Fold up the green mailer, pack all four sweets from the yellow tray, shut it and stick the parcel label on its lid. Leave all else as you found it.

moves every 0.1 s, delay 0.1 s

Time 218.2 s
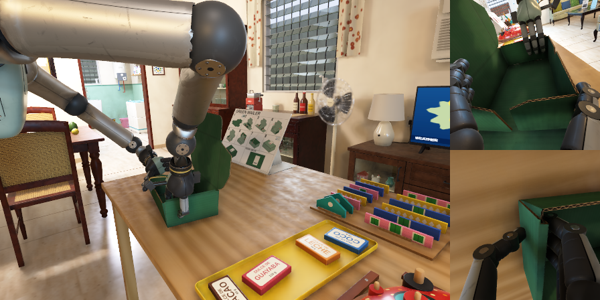C515 R470592425487596524456473586004t500494643i523516646m500515646r477514645e502485348 L447582476553511416418534453126t500585639i523417642m500417641r477416640e351515515

Rt500515493i500487495m500489496 L498505501498500503500t500492505i500509505m500510505r500509506
L499506501497500504500t500499500i500511504m500511504r500512506
L500506501497500505500t500502499i500507502m500511502r500514505
L501506501497500505500r500514503
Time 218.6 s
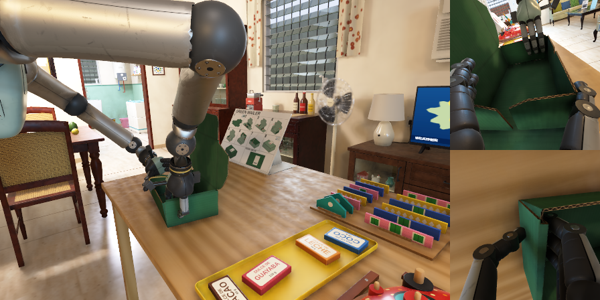C515 R470592425487596524456473586004t500493643i523516646m500515646r477514645e502485348 L447583477553510416418533453126t500581642i523427646m500427646r477421644e352515515

L501507501497500506500i500505500r500510502
Lt500495502i500502500m500501500r500504502
L501508502496500506500t500493504i500502501m500501501r500503502
Lt500489506i500504501m500505501r500506502
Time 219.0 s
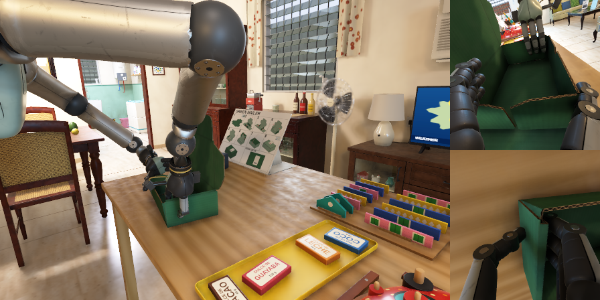C515 R470592425487596524456473586004t500493643i523516646m500515646r477514645e502485348 L448583477553511416418532453126t500583641i523432647m500433647r477429646e352515515

Lt500490505i500506501m500506501r500509502
Li500505500m500505500
hold
hold
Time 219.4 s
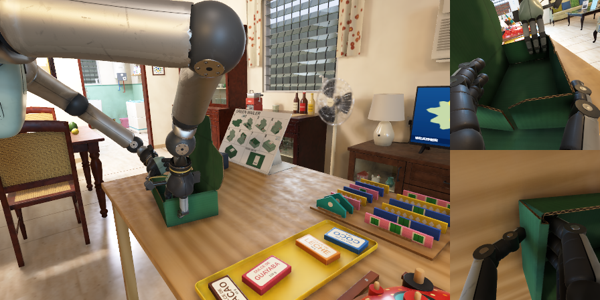C515 R470592426487596524456473586004t500494643i523516646m500515646r477514645e502485348 L448583477553511416418532453119t500576645i523437648m500439648r477429645e353515515

hold
L499507499
hold
Lt500493503i500502500m500502500r500511502
hold
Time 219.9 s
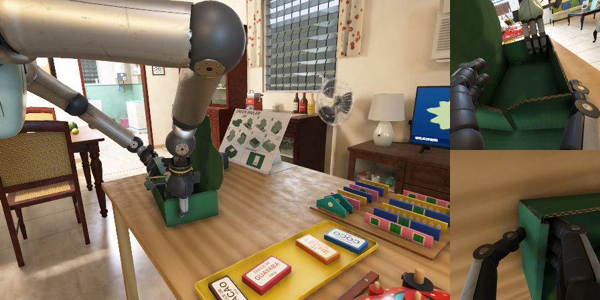C515 R470592426487596524456473586004t500494643i523516646m500515646r477514645e502485348 L448583477553511416418532453118t500575645i523437647m500439647r477429645e353515515

Lt500491503i500503500m500503500r500511502
Lt500491503i500504500m500504500r500511503
R500503499501500500500 Lt500490503m500504500r500512503
R500502498505500502500 Lt500490502i500504500m500504500r500513503
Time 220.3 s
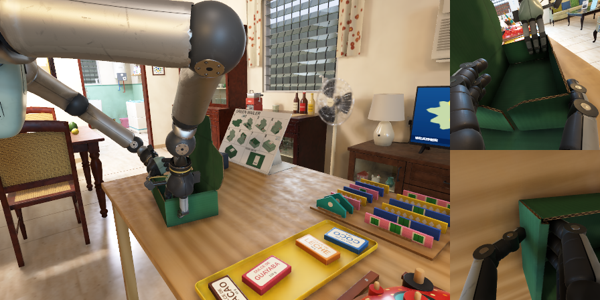C515 R470592426487596524456472586004t500493643i523516646m500515646r477514645e502485348 L448583477553511416418532453109t500570647i523441647m500443647r477432645e353515515

R500502498508499504500 Lt500490502i500504500m500504500
R500501497510499505500 Lt500489501i500505500m500505500r500515503
R500500497510500505500 Lt500488501i500505500m500505500r500516503
R500500498507500503500 Li500505500m500505500r500517503
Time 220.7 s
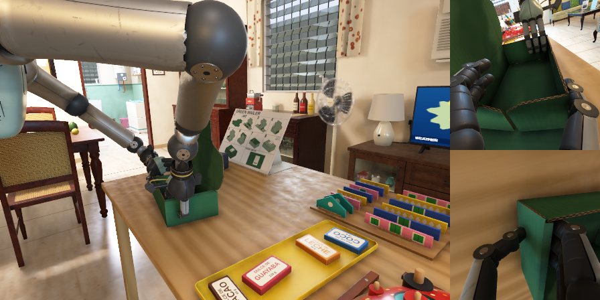C515 R470592425482592535458461582004t500494643i523517646m500516646r477515645e502488337 L448583477553511416418532453099t500565647i523446647m500448647r477433645e353515515

Rt500514493i500485493 Lt500493500i500501500m500501500r500514502
Lt500497500i500498500m500498500r500512502
Lt500499500i500497500m500497500r500510502
L497506500t500501500i500496499m500496499r500509502
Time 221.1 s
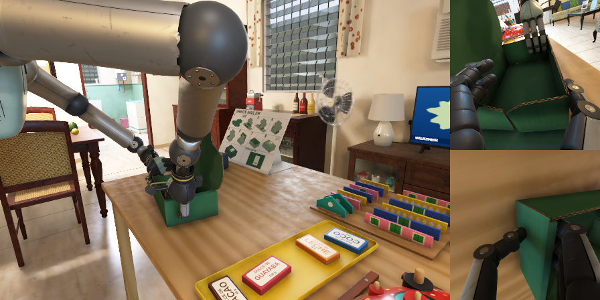C515 R470592425481590539459457580004t500494643i523517647m500516646r477515646e502489335 L448583477552511416418532453099t500566646i523447647m500449647r477435644e353515515

L496501499t500508497i500486498m500485498r500497501
L495494499t500523489i500469491m500465491r500482495e498493502
L493488499t500532483i500462487m500459487r500466487
L492482501t500528483i500464483m500467486r500470486
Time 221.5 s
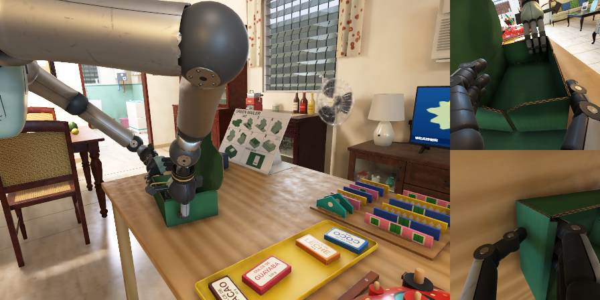C515 R470592425481590539459457580004t500494643i523517646m500516646r477515646e502489335 L447581477552511415417528452126t500578642i523427644m500427644r477425643e351512516

L491478504t500519487m500481489
L490476510501501501500t500511491m500489492r500491493
Rt500513494i500485494m500487495r500489496 L489481522511503500500
R500500499 L487487531522506499500t500503497
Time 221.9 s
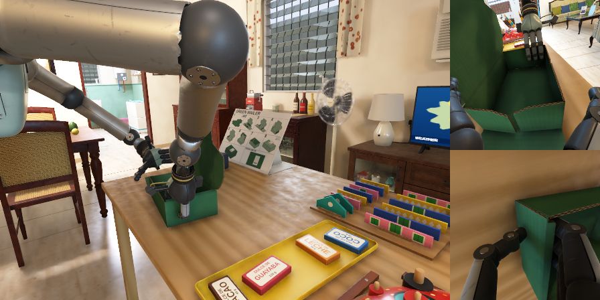C515 R470592425481590539459457580004t500494643i523516646m500516646r477516646e502489335 L443572481551514415416528454126t500601627i523399629m500400630r477399630e346503520

R500501499 L486489535527508499500
R500502498 L485490536528509499500
L485490536528509499500
L485490536528509499500
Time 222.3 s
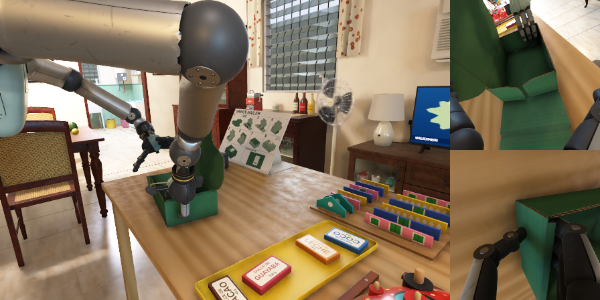C515 R470592425481590539459457580004t500494643i523516646m500516646r477515646e502489334 L437569496543545422413544477126t500602625i523398629m500398629r477398629e345483524

L485491534528508500500
L485492534528508500500e495476500
L486493533527510500500e497483500
L487496532526513502500e505489500
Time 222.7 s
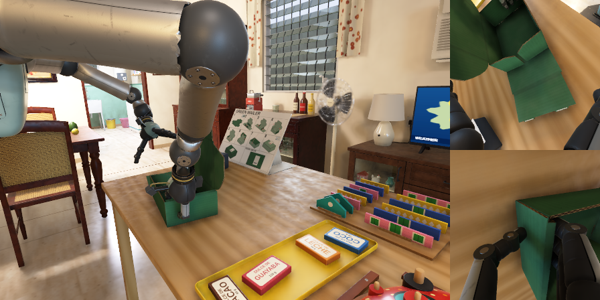C515 R470592425481590539459457580004t500494643i523516646m500516646r477515646e502489334 L431566512537572441413550507126t500602625i523398629m500398629r477397629e342472524

L490501530524516504500e517492500
L493506528521518506500e527492501
L494508528521520507500e533492499
L494510527520520508500e532496499
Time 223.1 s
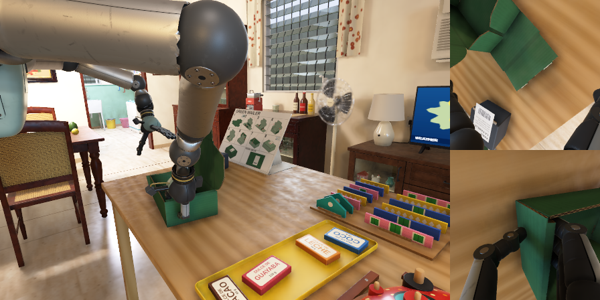C515 R470592425481590539459457580004t500494643i523516646m500516646r477515646e502489334 L427568526521590461417538542126t500602625i523398629m500398629r477397629e350469524

L494510526520520508500e530499498
L494510525520520508500e528499497
L493511525520521508500e524498497
Rt500512495 L493511525520520508500e518504498
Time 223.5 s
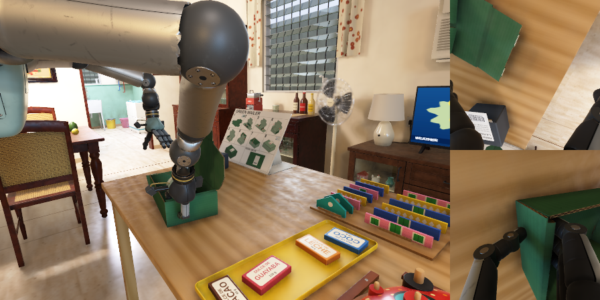C515 R470592425481590539459457580004t500494643i523516646m500516646r477515646e502489334 L424573538503599486432513572126t500602625i523398629m500398629r477397629e360468523

L493511525520520507500
R499502499 L493514522518518507500
L493522514513513505500e510514499
L492530506508508503500e503526501
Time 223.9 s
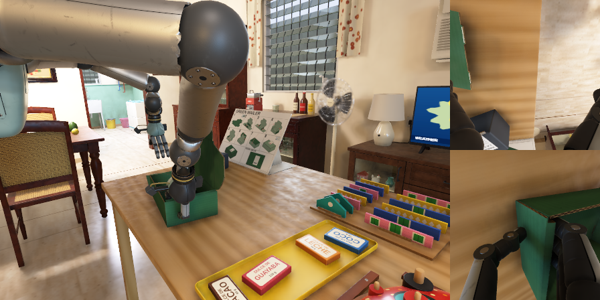C515 R470592425481590539459457580004t500494643i523516646m500516646r477515646e502489334 L421579550493599513455485588126t500602625i523398629m500398629r477397629e365471523

L491531500504504501500e498528501
L492527497
L496515497
L499504497
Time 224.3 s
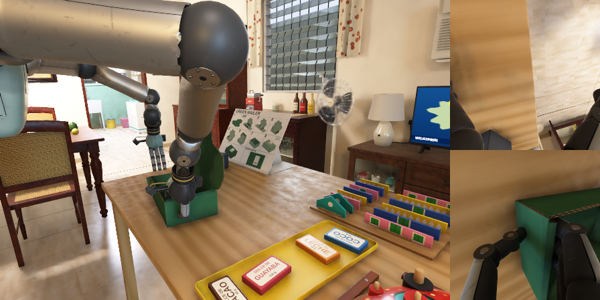C515 R470592425481590539459457580004t500494643i523516646m500516646r477515646e502489334 L418592550492598518460480590126t500602625i523398629m500398629r477397629e363480523

hold
L500499499
hold
R499503500
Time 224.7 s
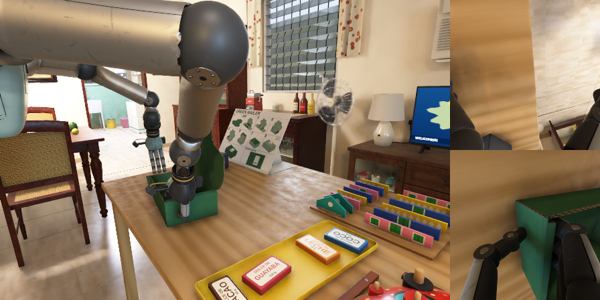C515 R470592425481590539459457580004t500494643i523516646m500516646r477515646e502489334 L418592550493598519460480590126t500602625i523398629m500398629r477397629e363480523

hold
R499503500t500511495m500486494r500489495
hold
hold
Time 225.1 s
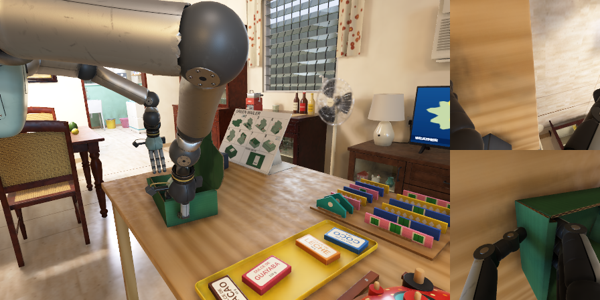C515 R470592425481590539459457580004t500494643i523516646m500516646r477515646e502489335 L418592550493598519460480590126t500602625i523398629m500398629r477397629e364480523

L491507494500498500500
L483514489499497500500
L485513487
L492507488499500499500
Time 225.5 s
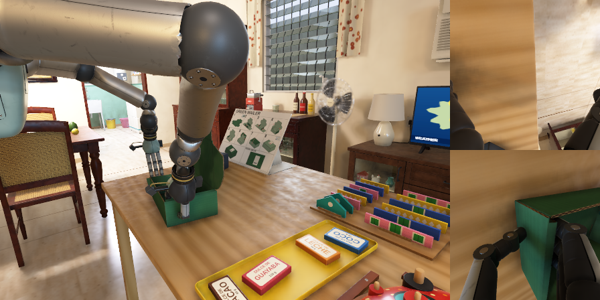C515 R470592425481590539459457580004t500494643i523516646m500515646r477515646e502489335 L413597546492598517458481589126t500602625i523398629m500398629r477397629e360482523

L501505486498500499500
L507506483496500498500
L510506480495500497500
L510504478494500497500
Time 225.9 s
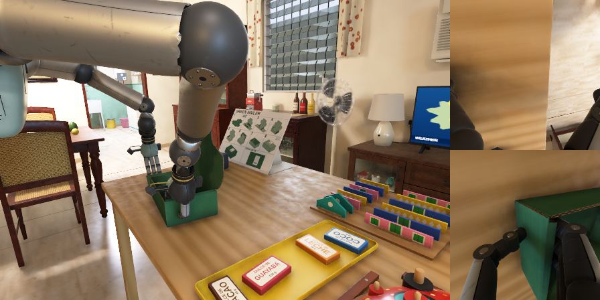C515 R470592425481590539459457580004t500494643i523516646m500515646r477515645e502489335 L415599540495599512457487589126t500602625i523399629m500399630r477397629e359483523

L510502479494500497500m500498498
L508500482494500497500m500498498
L506498485494500497500
L505495488494500497500
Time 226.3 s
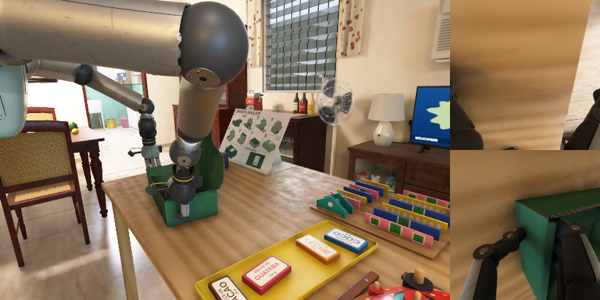C515 R470592425481590539459457580004t500494643i523516646m500515646r477515645e502489335 L418600531499600503457497590126t500602625i523398629m500398629r477397629e359484523

L504494491493500497500
L503495492492500496500
L503494493492500496500
L503493493493500496500
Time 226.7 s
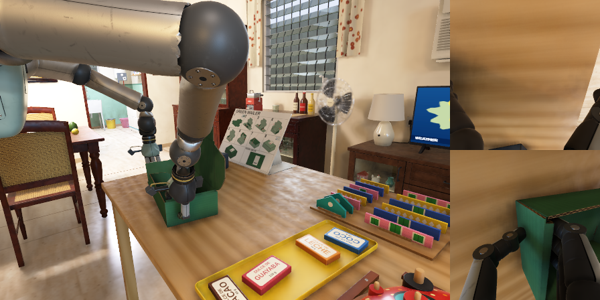C515 R470592425481590539459457580004t500493643i523515646m500515646r477515645e502489335 L420597528504600492457509590126t500602625i523398629m500398629r477397629e356484524

L503494493494500497500
L503494493494500497500
L503493493495500497500e500497501
L503492492496500498500m500498499
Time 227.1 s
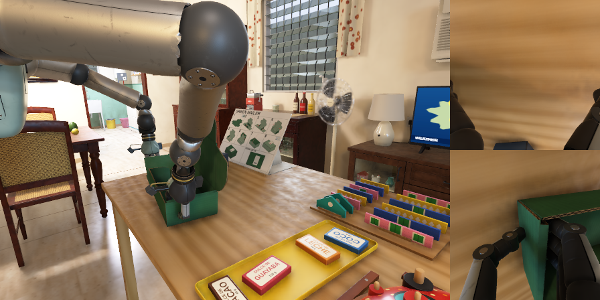C515 R470592425481590539459456580004t500493643i523515645m500514645r477514645e502489335 L422595525509598483458519589126t500602625i523398629m500398629r477397629e354484524

L504492490496500498500m500498498
L505492488496500498500
Rt500514494i500489496m500489496r500491497 L505492487496500498500
L505493487496500498500
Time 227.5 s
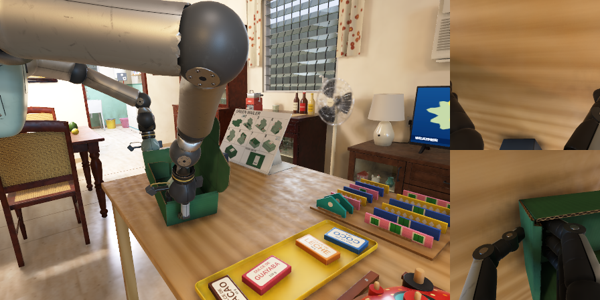C515 R470592425481590539459456580004t500492644i523514645m500514645r477514645e502489335 L424591520512597477459525587126t500602625i523398629m500398629r477397629e353483524

L503496491m500499500
R498503500
hold
Lm500501501
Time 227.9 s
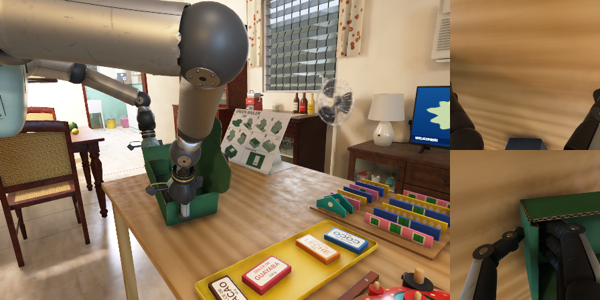C515 R470592425481590539459456580004t500492644i523514645m500513645r477513645e502489335 L425591518512596475459528587126t500602625i523398629m500397628r477398629e352483524

L499500500t500498502i500502501m500503502r500502501
L497503503502500501500t500494505i500506504m500507504r500506504
L494506507504500502500t500491508i500510505m500510505r500510505
L493506509506500503500t500489510i500511507m500511507r500511507
L493505510507500503500t500488510i500511508m500511507r500512508
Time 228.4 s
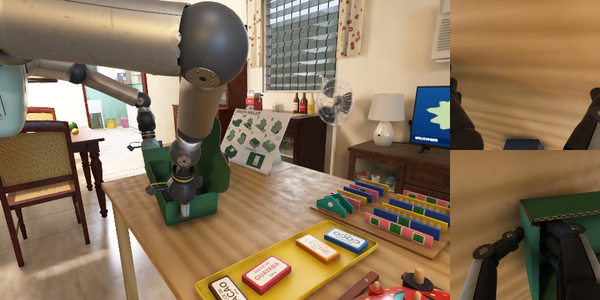C515 R470592426481590539459456580004t500492644i523514645m500514645r477514645e502489335 L423593520511597479458523588126t500597630i523406633m500405634r477405633e353483524

L494504511507500503500t500487509i500511508m500511507r500511508
L494504511506500503500t500487509i500512508m500510507r500512508
L495504510506500503500t500487507i500512507m500510506r500512507
L495503509506500503500t500487506i500512505m500511506r500512505
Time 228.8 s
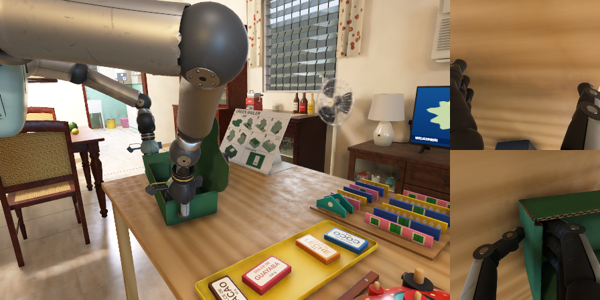C515 R470592426481590539459456580004t500492644i523514645m500514645r477514645e502489335 L421595525506599488457513590126t500584640i523418642m500417641r477418642e355483524

L494503511507500504500t500487503i500512503m500512504r500512503
L493502513507500503500t500492502i500511502m500512503r500510502
L492502515506500503500t500497501i500509501m500510501r500510501
L490501517504500502500t500501500i500509500m500509500r500509500
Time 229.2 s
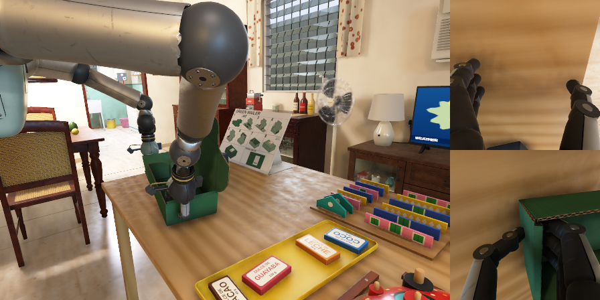C515 R470592426481590539459456580004t500492644i523514645m500514645r477514645e502489335 L418597531502600498457502590122t500571645i523433647m500431647r477432647e356483524

L490500519502500501500t500499500i500510500m500510500r500511500e500497500
L489499520t500495500i500511500m500510500r500511500e498496500
L490497519499500499500t500491500i500511500m500511500r500511500
Rt500515493 L491494516497500498500t500489500i500511500m500511500r500511500
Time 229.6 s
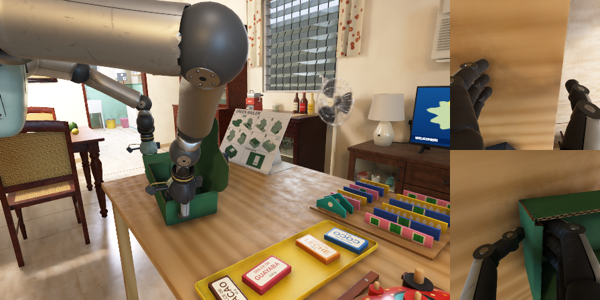C515 R470592426481590539459456580004t500492644i523514645m500514645r477514645e502489335 L414597540500600500457500590109t500569645i523444647m500443647r477445647e354482524

L494489509494500497500t500489500i500512500m500512500r500511500
L498486503492500497500t500489500i500512500m500512500r500512500
L501487497491500496500t500490500i500512500m500512500r500512500
L504490492491500495500t500489500i500512500m500512500r500512500
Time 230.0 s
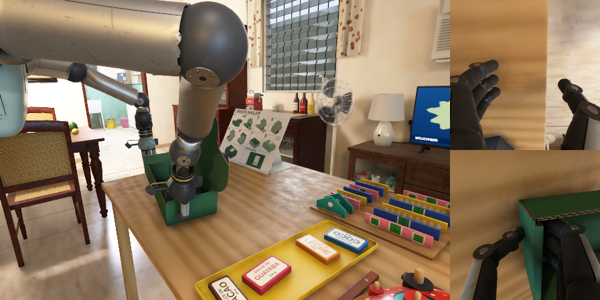C515 R470592426481590539459456580004t500493644i523514645m500514645r477514645e502489335 L412592543505599491458510590083t500557645i523458647m500457647r477458647e351481524

L504493490491500495500t500489500i500512500m500512500r500512500
L505495488491500495500t500488500i500505500m500510500r500505500
L506497486492500496500t500489500i500505500m500505500r500505500
L507498485492500496500t500489500i500503500m500504500r500503500
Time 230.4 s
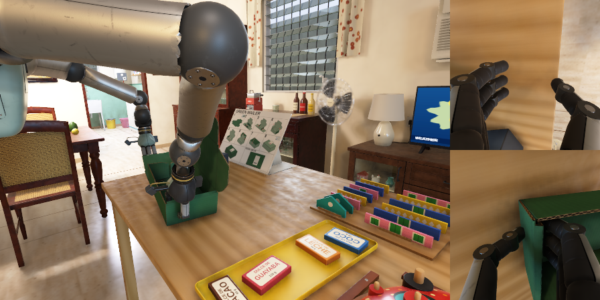C515 R470592426481590539459456580004t500493644i523514645m500514645r477514645e502489335 L414590539512597477459525587058t500546646i523469647m500469647r477469647e349482524

L507498485492500496500t500490500
L506498487493500497500t500489500
L505498488494500497500t500497499i500503499m500503499r500503499
L504499489495500497500t500490498i500506499m500506499r500506499
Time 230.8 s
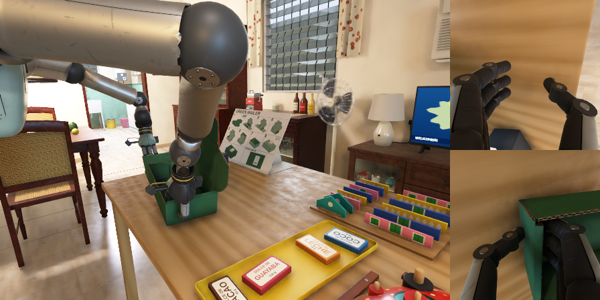C515 R470592426481590539459456580004t500493644i523514645m500514645r477514645e502489335 L417589533516593467460537584045t500534646i523472647m500472647r477472647e349483524

L502499493497500498500t500497499i500500499m500499500r500500499
Lt500496499i500501500m500501500r500501500
Lt500499501i500497501m500497501r500497501
hold
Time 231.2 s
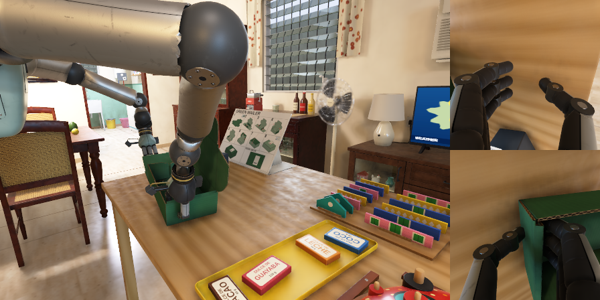C515 R470592426481590539459456580004t500493644i523514645m500514645r477514645e502489335 L418589531518591463461541582038t500530644i523474646m500474646r477474646e349484524

L499497500498500499500
L495485503490500496500i500499500m500499500
L492471505481500491500
L495465501478500489500
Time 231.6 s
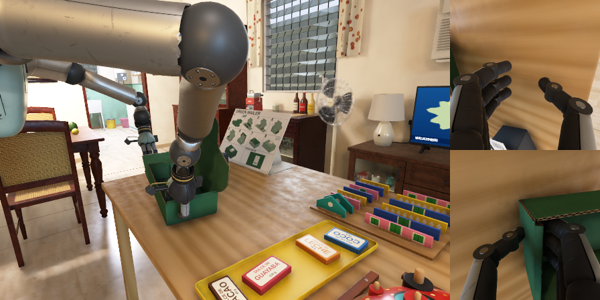C515 R470592426481590539459456580004t500493644i523514645m500514645r477514645e502489335 L417583532524583450464555575040t500529645i523472647m500472647r477472647e348483524

L500466493478500489500
L507471482479500489500
L512480474482500491500
L514495468488501494500
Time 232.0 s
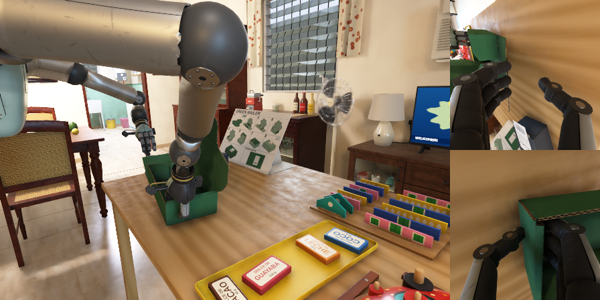C515 R470592426481590539459456580004t500493644i523514645m500514645r477514645e502489335 L419570526535560428474580555040t500529645i523472647m500472647r477472647e351485524

L515508466494501497500
L515515467
L514516471e495512497
L510513477
